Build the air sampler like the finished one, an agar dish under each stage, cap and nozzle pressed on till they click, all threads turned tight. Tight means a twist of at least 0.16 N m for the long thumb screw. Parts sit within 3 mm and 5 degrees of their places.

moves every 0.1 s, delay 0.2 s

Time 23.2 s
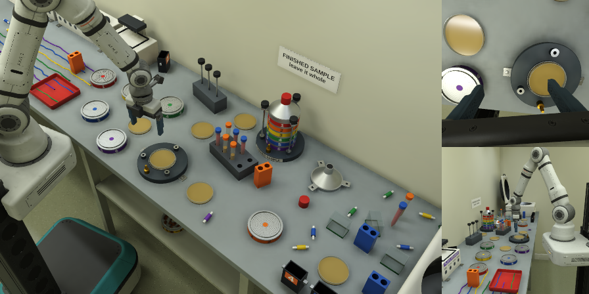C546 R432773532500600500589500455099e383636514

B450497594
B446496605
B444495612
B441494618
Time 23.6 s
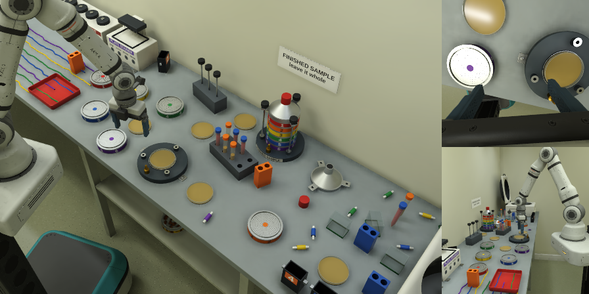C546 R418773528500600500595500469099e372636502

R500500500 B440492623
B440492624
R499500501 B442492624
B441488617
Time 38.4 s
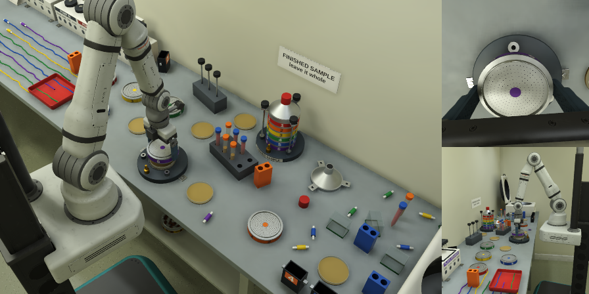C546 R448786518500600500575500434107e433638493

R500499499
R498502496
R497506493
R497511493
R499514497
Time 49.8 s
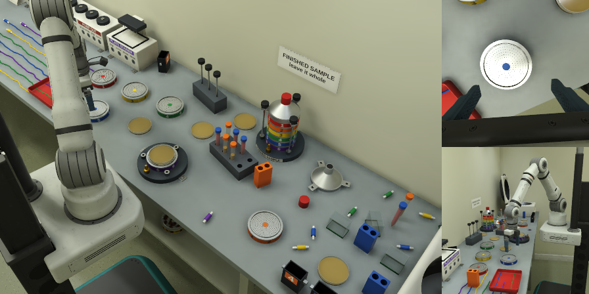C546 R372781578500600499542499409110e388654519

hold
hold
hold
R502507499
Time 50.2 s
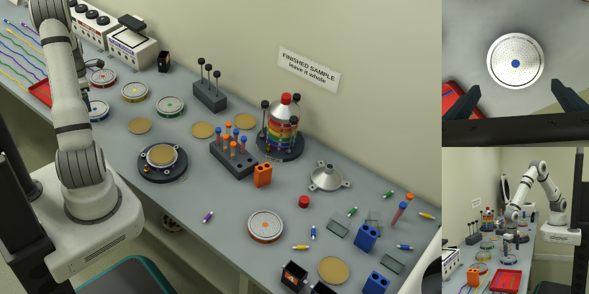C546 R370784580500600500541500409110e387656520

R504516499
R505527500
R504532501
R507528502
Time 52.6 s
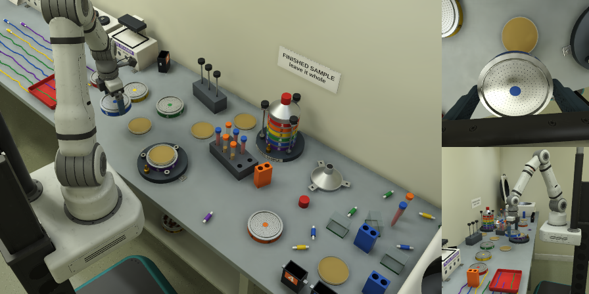C546 R410767552500600500558500419107e408635494

R552505453499491499500
R552509453499491499500
R551513455500491499500
R547518459500492499500
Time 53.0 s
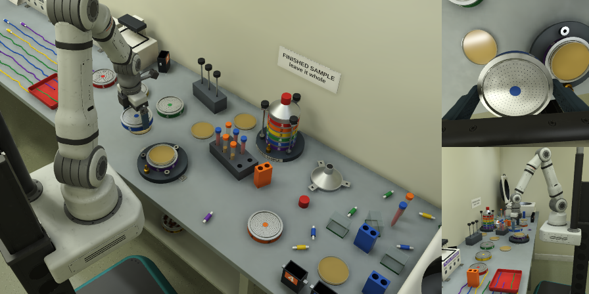C546 R431769533499600500568501427107e417631485

R540522464499493499500
R528522475499495499500
R517519486
R507512494
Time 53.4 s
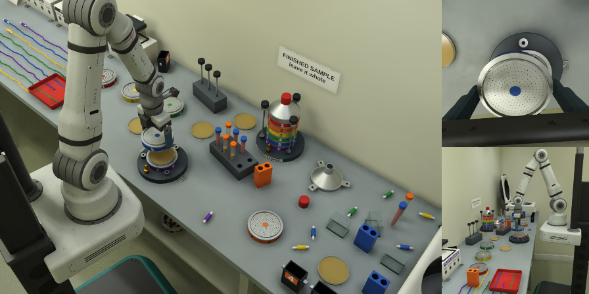C546 R447776519499600500575500434107e427633485

hold
hold
hold
R497502497
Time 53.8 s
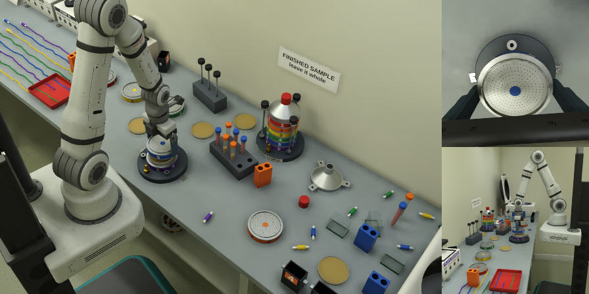C546 R449780517500600500575500434107e430635487

R495506495
R495512495
R498515497
R499514499
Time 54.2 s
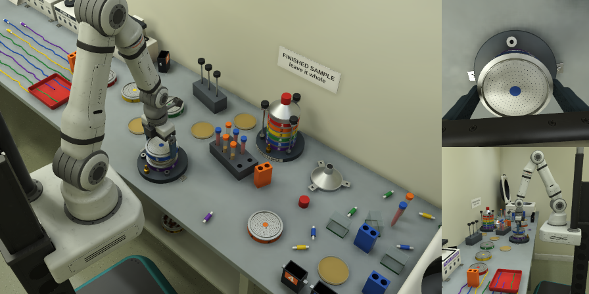C546 R447781516500600500575500434107e430635488

R500510500
R500507500
R500506500
hold
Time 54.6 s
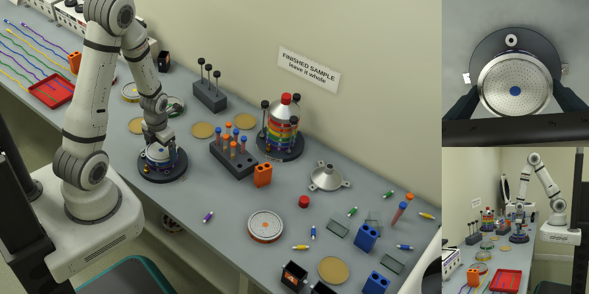C546 R447787516500600500575500434107e434639494

hold
hold
hold
R500501500500500500510
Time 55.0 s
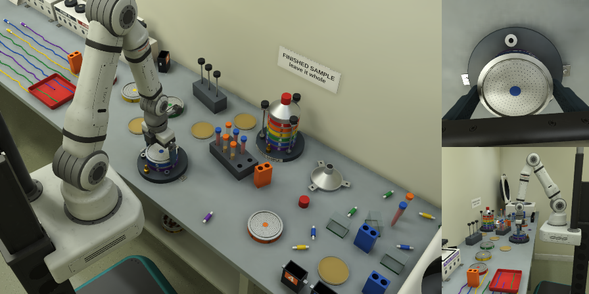C546 R447788516500600500575500434107e434639495

hold
R500500500
R500493500
R500485500
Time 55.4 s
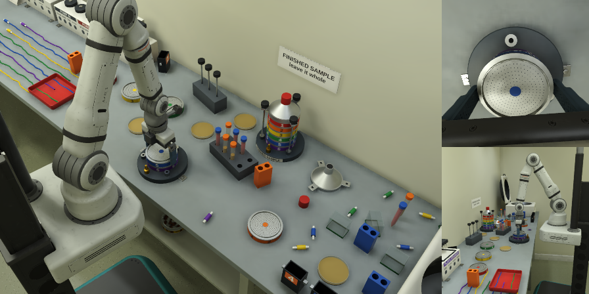C546 R447788516500600500575500434110e434639495

R502479501
R505475506
R515473518
R525473532500499500494
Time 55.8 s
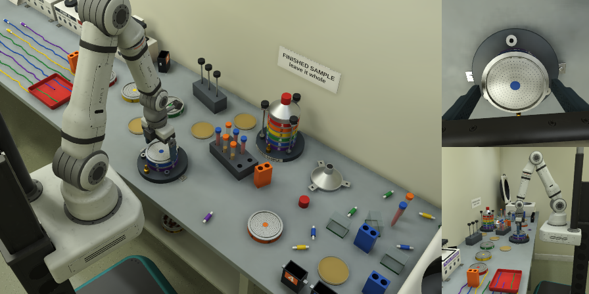C546 R448781517500600500575500434110e430635488

R535478543
R540483549
R542490552
R542496552
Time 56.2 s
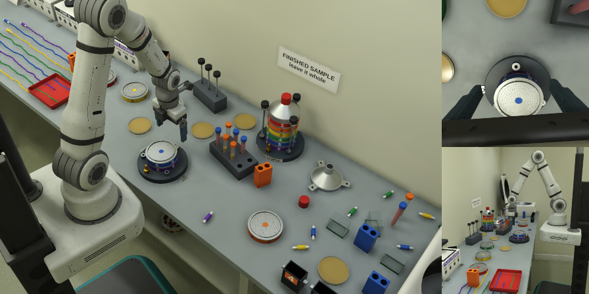C546 R461771533500600500576500435104e432636488

R540505550
R537513545
R526522533
R516528519
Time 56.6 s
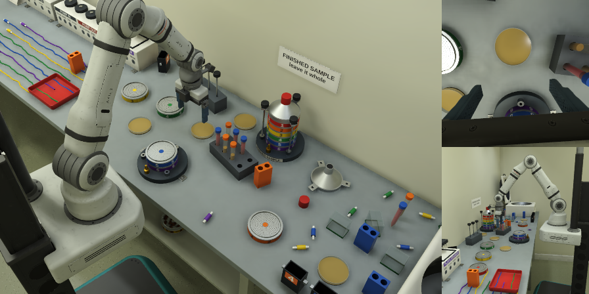C546 R477773553500600499576500435104e441645501

R506528508
R502523502
R500513500
hold
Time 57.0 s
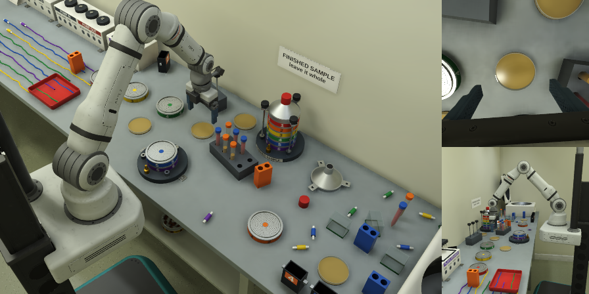C546 R481783558500600500576500435104e447654508

hold
hold
R500507500
R500514500
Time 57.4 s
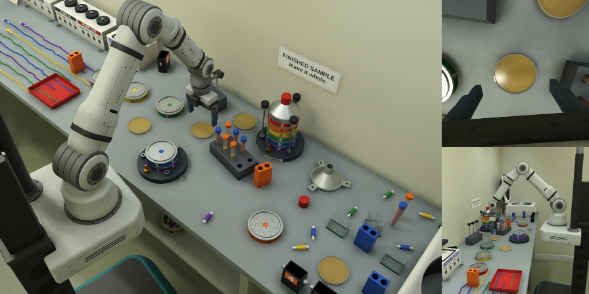C546 R481785558500600500576500435104e447654509

R499522499
R499525499
R499523499
R500518500
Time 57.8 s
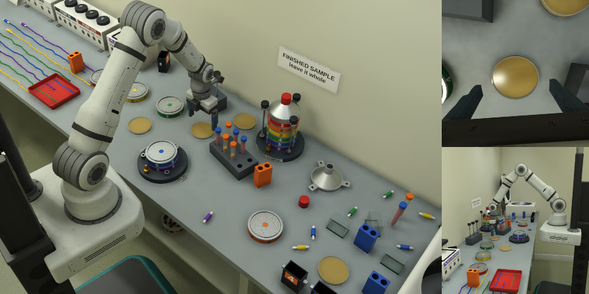C546 R481792558500600500576500435104e450659512

R500514500
R500511500500500500481
R500506500
hold
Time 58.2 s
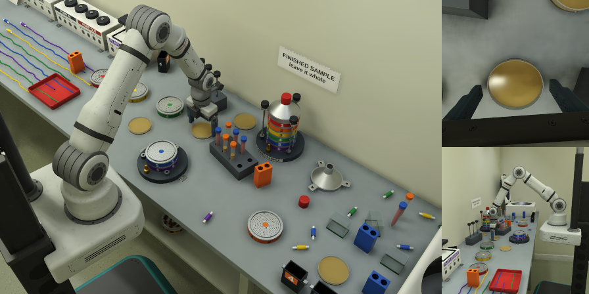C546 R481799558500600500576500435104e451663515

hold
hold
hold
R500498500
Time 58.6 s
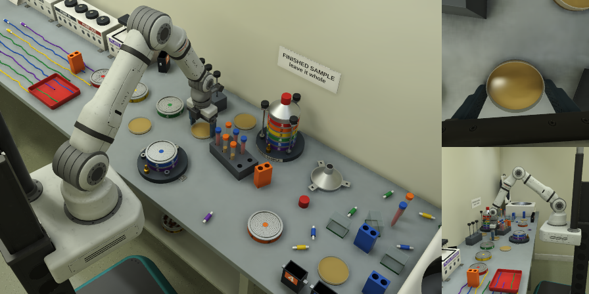C546 R481799558500600500576500435088e452663515

R500492500
R499483499
R497469496
R493458491
R483454479
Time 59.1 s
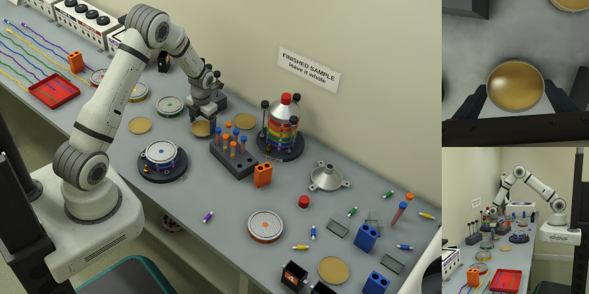C546 R481793557500600500576500435088e450658512

R473456467
R465462457
R462470453
R459479450
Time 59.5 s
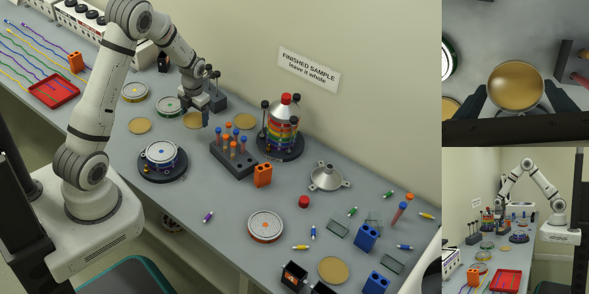C546 R471775546500600500576500435088e439643498

R459486450
R461496453
R467505459
R478513472
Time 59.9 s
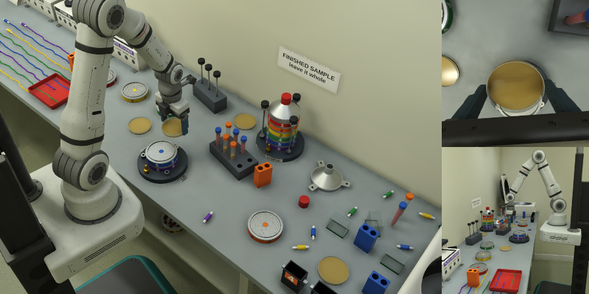C546 R455769526500600500576500435088e427632482

R488515485
R495511495
hold
R500500500
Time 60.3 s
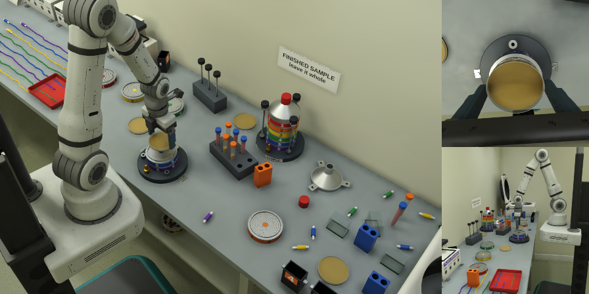C546 R449774518500600500576500435088e427632482

hold
R500501500
R498504498
R496508495
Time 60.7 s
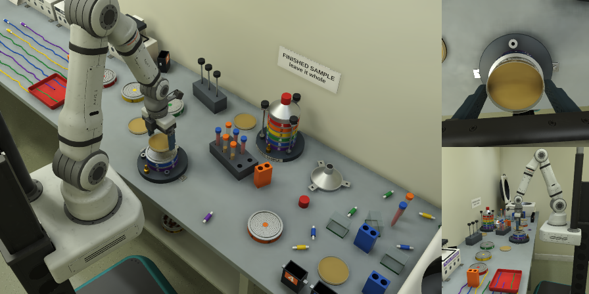C546 R449774518500600500576500435088e427632482

R497513496
R499515498
R500513500
R500510500
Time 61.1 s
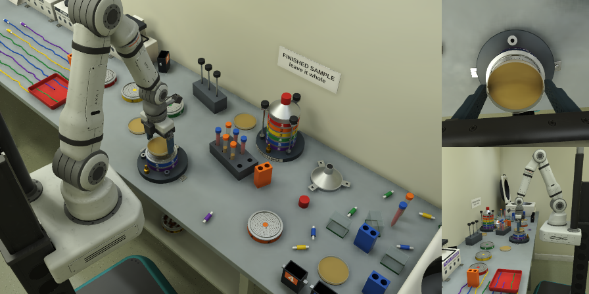C546 R447779516500600500576500435088e429634486

R500508500
R500507500
hold
hold
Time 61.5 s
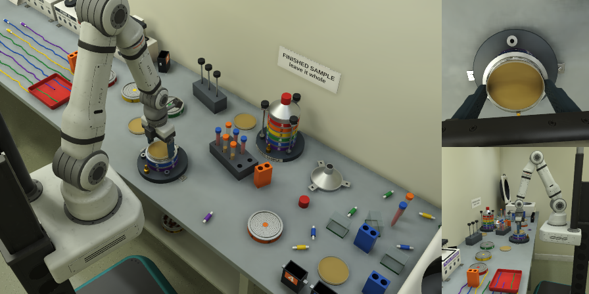C546 R447783516500600500576500435089e431636490

hold
hold
R500501500500500500511
hold
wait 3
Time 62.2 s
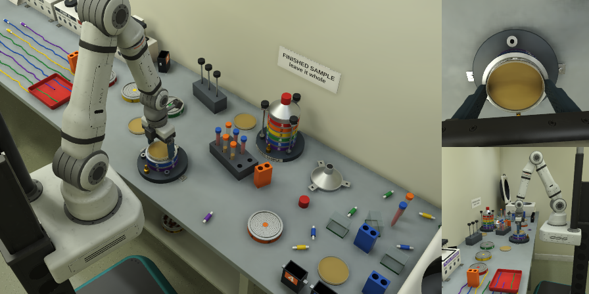C546 R447783516500600500576500435093e431636490

hold
R500496500
R500489500
R500483503
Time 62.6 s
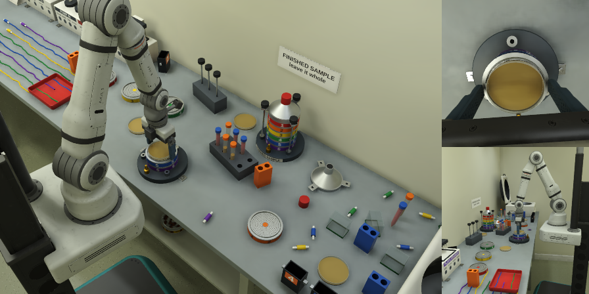C546 R447783516500600500576500435099e431636490

R500480510
R499481523500499500500
R498483539
R497487554500498500511
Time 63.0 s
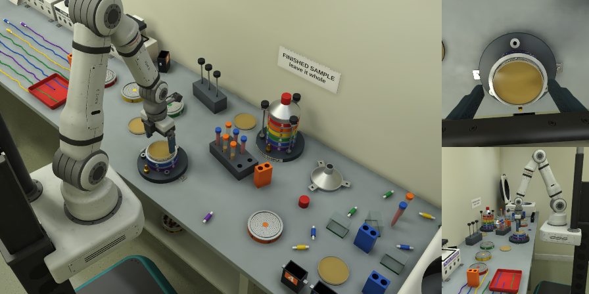C546 R447776519500600500576500435099e428633485

R497492563500498500500
R497497566500498500500
R497502567501498500500
R497506567501498500500
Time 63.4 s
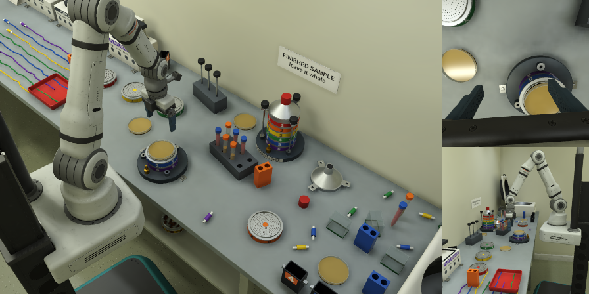C546 R446772545500600499578499437109e425637495

R497510567501498500500
R498515563501498501500
R498520556501498501500
R499522542
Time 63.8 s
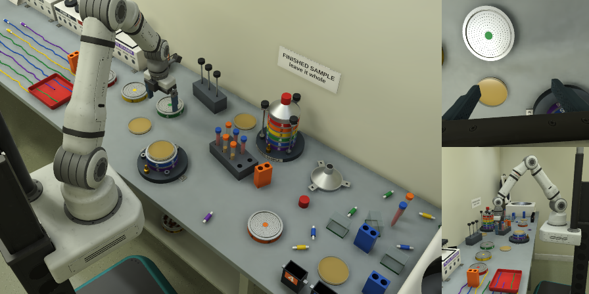C546 R445776572500600500579500439110e426648511

R499521525
R500516511
hold
hold
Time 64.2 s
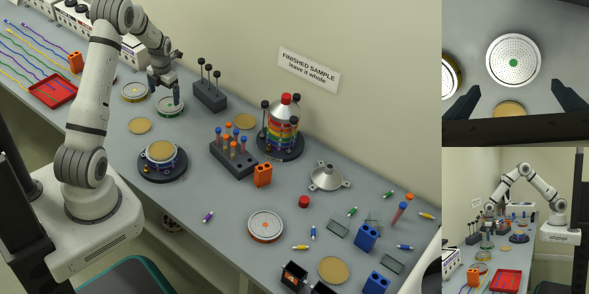C546 R445784584500600500580500440110e427658522

hold
hold
hold
R500508500
R500518500
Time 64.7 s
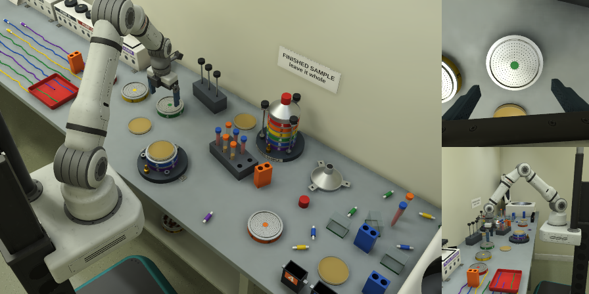C546 R445784584500600500580501440110e427658522

R501528501
R502532502
R504527505
R507519509500499499500
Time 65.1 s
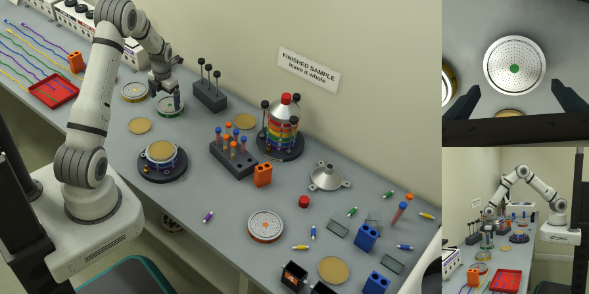C546 R445792584500600500580501440110e429664526

R508509510
R507503509500500500460
R504500506500501500460
R502499503500500500460
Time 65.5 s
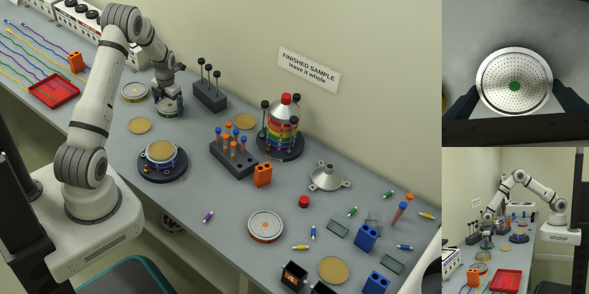C546 R448799587500600500581500441110e431669530

R500500500500500500490
R500498500500500500490
R500492500500500500490
R500484500
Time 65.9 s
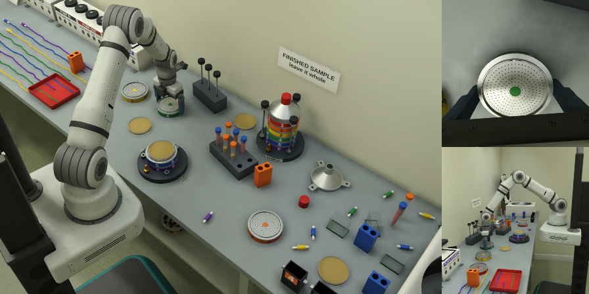C546 R448799589500600500580500440107e431670530

R500471497
R500460492
R500454479500501500500
R500455465
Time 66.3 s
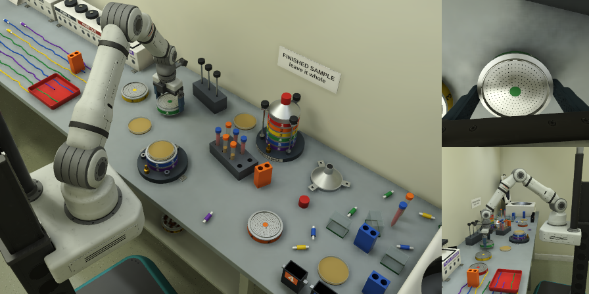C546 R448791588500600500581500441107e430663525

R500461452500502500500
R500468445
R500476441499502500500
R500482439
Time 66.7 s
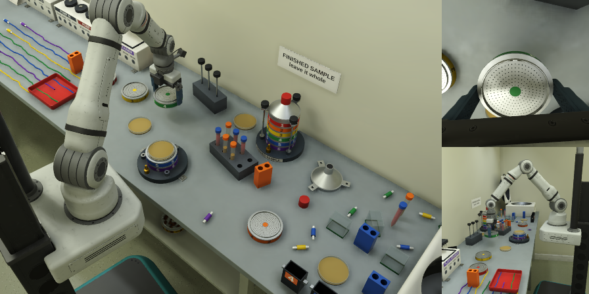C546 R448774573500600501579500439107e427646509

R500487438499502500500
R500491437
R501496436500502500500
R500502437500502500500
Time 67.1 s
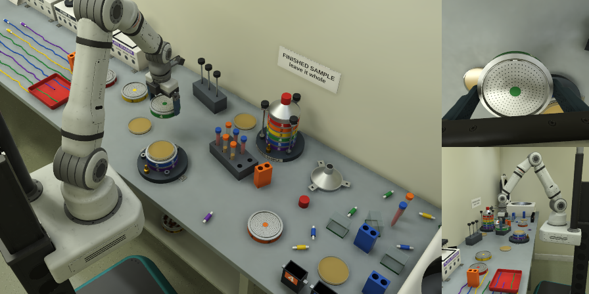C546 R449767548500600500578500437107e425635491

R500508443
R500513453499501500500
R501516469
R501515484
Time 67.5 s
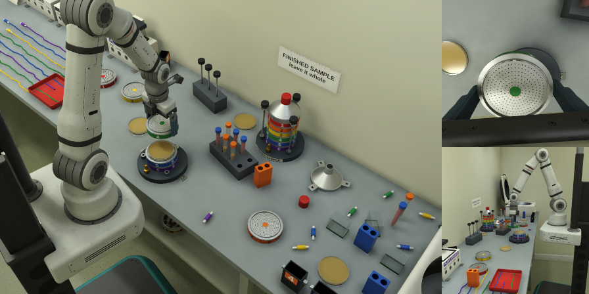C546 R449769524500600501577501436107e425631480

R500510494
hold
hold
hold
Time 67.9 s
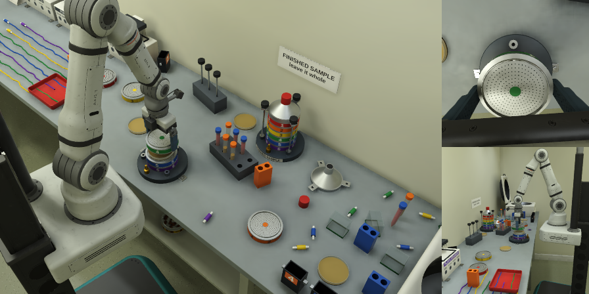C546 R449774518500600500576500435107e427632482

R497502497
R495506494
R496512494
R498515498
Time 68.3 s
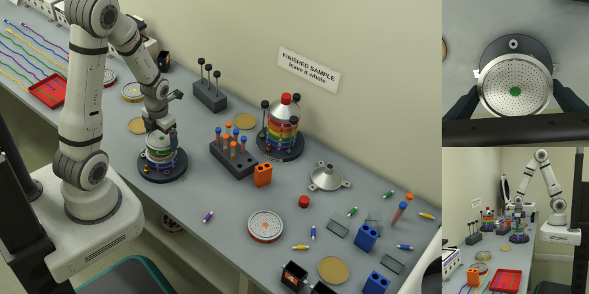C546 R448775517500600500576500435107e427632482

R500514500
R500510500
R500507499
R500506500
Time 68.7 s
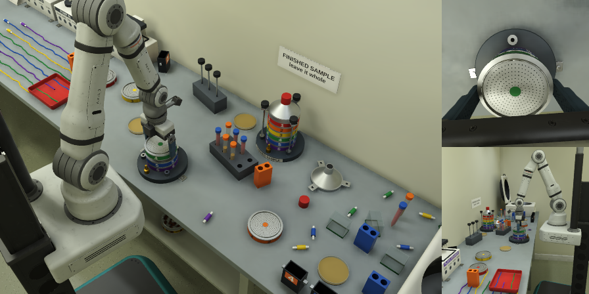C546 R447780516500600500576500435107e430635488

R500504500
hold
hold
R500501500500500500510
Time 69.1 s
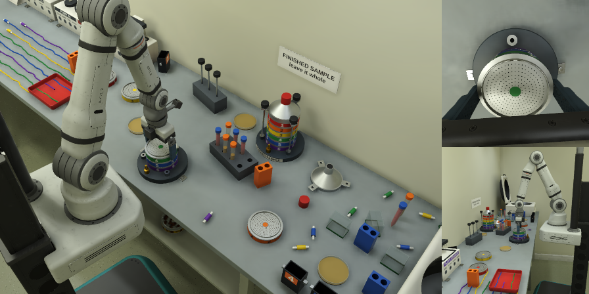C546 R447782516500600500576500435107e431636489

hold
R500497500
R500491500
R499483500
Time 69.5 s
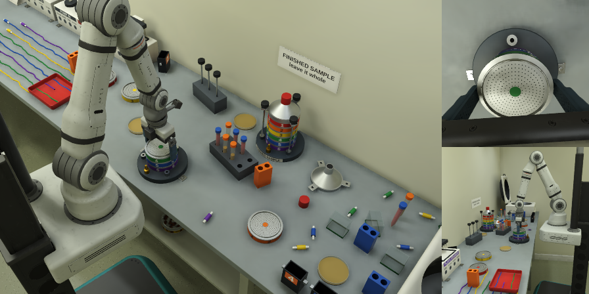C546 R447782516500600500576500435110e431636489

R498479502
R494477510
R488477523
R480480537500500500494
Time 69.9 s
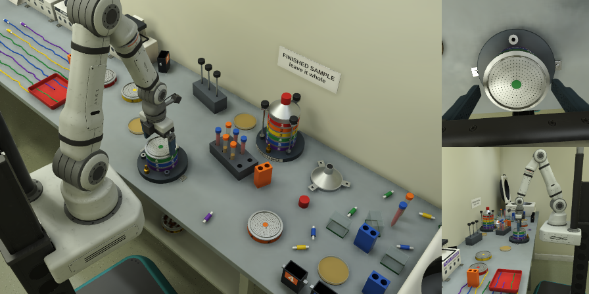C546 R446774517500600500576500435110e426632482

R474486547
R471494553
R471501556
R471508556
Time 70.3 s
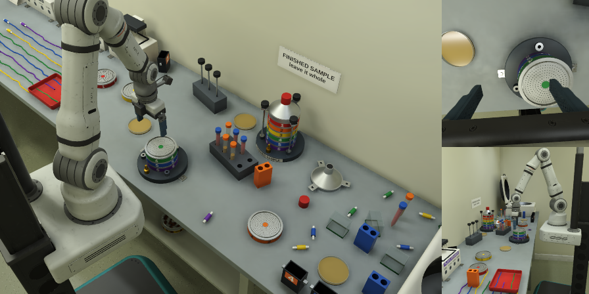C546 R437768535501600500576500435104e420632486

R471515554
R474523547
R479530538
R487530526
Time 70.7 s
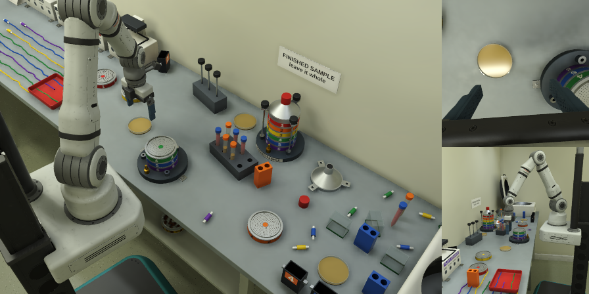C546 R425774556501600500576499435104e416640502

R493526514
R498517505
hold
hold
